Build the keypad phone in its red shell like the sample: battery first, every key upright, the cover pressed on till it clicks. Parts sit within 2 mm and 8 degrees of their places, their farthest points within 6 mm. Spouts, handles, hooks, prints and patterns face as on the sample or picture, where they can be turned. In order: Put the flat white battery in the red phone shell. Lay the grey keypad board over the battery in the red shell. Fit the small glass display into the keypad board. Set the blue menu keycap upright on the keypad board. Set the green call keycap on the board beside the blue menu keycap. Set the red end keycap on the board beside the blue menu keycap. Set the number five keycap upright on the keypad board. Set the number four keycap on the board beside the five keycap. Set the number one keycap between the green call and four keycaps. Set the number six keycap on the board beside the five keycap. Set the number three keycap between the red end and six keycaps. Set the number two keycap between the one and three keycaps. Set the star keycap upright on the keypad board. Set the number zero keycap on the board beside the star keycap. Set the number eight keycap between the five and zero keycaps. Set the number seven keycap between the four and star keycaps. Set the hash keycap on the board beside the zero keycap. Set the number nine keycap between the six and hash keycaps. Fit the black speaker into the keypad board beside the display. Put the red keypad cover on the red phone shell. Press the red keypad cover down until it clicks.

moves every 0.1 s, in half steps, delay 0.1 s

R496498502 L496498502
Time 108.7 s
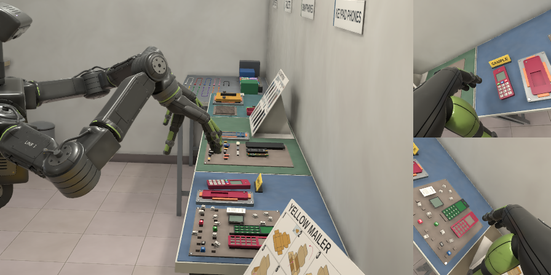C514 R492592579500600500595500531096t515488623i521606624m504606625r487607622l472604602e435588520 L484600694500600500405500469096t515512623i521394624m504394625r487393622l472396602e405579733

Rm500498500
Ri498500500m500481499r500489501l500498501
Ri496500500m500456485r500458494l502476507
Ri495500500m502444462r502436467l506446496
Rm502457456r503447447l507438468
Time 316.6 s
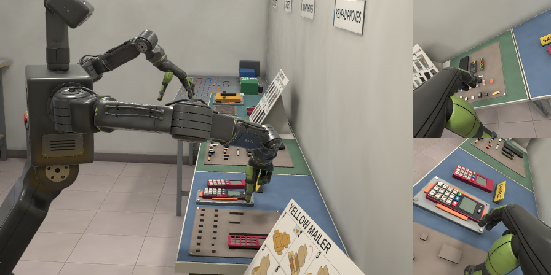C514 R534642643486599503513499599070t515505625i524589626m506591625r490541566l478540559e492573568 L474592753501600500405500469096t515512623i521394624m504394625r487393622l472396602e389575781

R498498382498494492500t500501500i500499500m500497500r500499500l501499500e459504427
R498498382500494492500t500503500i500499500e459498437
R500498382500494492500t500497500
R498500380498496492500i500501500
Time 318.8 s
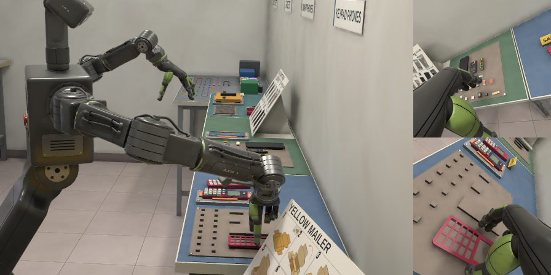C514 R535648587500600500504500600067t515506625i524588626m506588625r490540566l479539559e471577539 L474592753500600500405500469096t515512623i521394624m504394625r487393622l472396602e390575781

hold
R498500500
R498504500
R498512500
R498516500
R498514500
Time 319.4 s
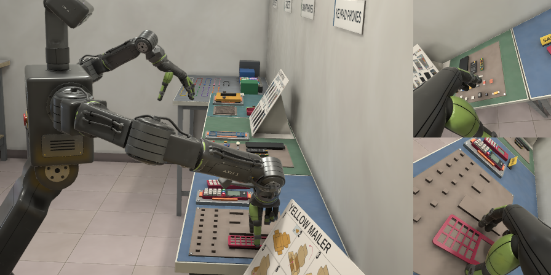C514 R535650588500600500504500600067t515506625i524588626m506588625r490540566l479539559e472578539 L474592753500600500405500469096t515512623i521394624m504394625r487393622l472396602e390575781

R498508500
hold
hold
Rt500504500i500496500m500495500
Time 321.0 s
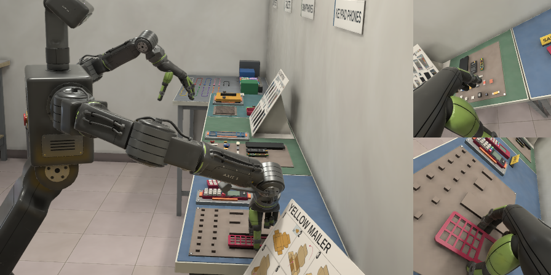C514 R535652587500600500504500600056t515510624i524581625m506581625r491540563l479539557e472579539 L474592753500600500405500469096t515512623i521394624m504394625r487393622l472396602e390575781

Rr500500497l500500498
Rr500500497l500500498
hold
R498492500r499501497l500501498
R498482500
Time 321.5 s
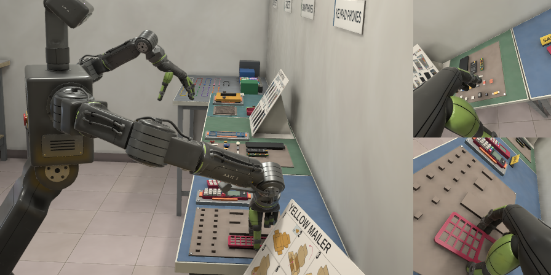C514 R535652587500600500504500600056t515510625i524581626m506581625r491540559l479539554e472579539 L474592753500600500405500469096t515512623i521394624m504394625r487393622l472396602e390575781

R498464500
R498452502r500501499l500501499
R496454512
R492464528
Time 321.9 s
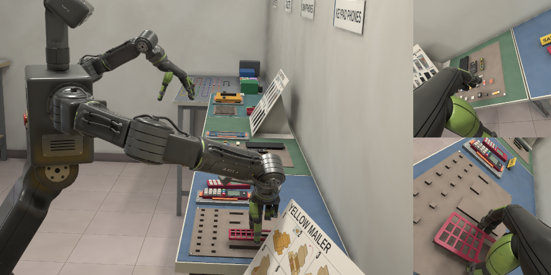C514 R535646587500600500504500600056t515510625i524581626m506581625r490540557l479540552e471577538 L474592753500600500405500469096t515512623i521394624m504394625r487393622l472396602e390575781

R485480560t501510499r500501499l500501499e510488510 Le502500502
R479492592e518488520
R476498612e528492528
R474498616r499502499e532492534
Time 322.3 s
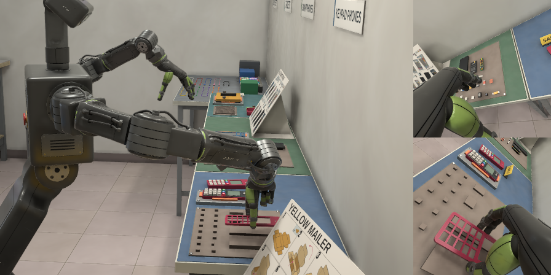C514 R533642600500600500504500600056t515510624i524581626m506581625r490542556l478542551e473574540 L474592753500600500405500469096t515512623i521394624m504394625r487393622l472396602e390575781

R474496618e539494541
R474498616e543492551
R474500616e543490555 Le500500502
R474498616e545490565
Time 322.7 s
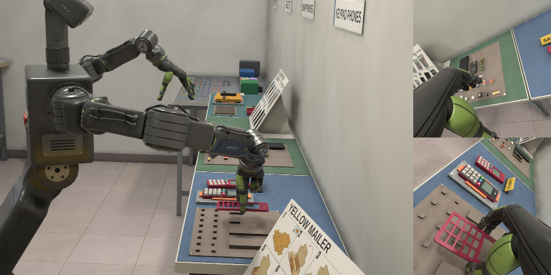C514 R527642625500600500504500600056t515510624i524581626m506581625r490543556l478542551e481573548 L474592753500600500405500469096t515512623i521394624m504394625r487393622l472396602e390575781

R476496618e545484575
R474498618e541484579
R474496616e537486585
R474498610502502500500e531488586
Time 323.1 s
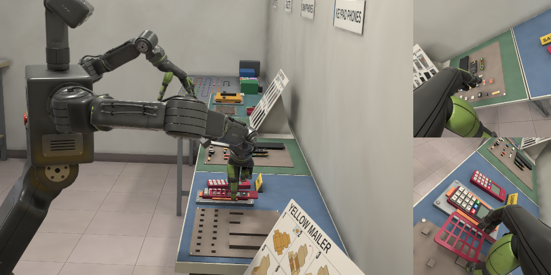C514 R521642654499600500504500600056t515510624i524581626m506581625r489543556l478542551e492569569 L474592754500600500405500469096t515512623i521394624m504394625r487393622l472396602e390575781

R479504588e523492576
R487510562e515500556
R492520530
R496526508
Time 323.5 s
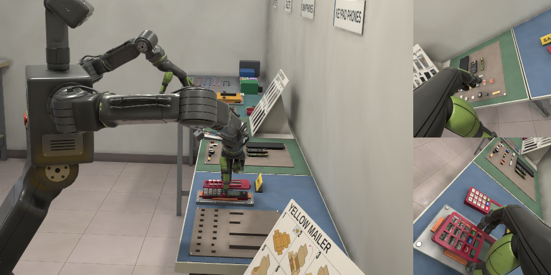C514 R518643671499600501505499600056t515510624i524581626m506581625r489543556l478542551e495568580 L474592754501600500405500469096t515512623i521394624m504394625r487393622l472396602e390575781

R498518496
R498506496
hold
hold
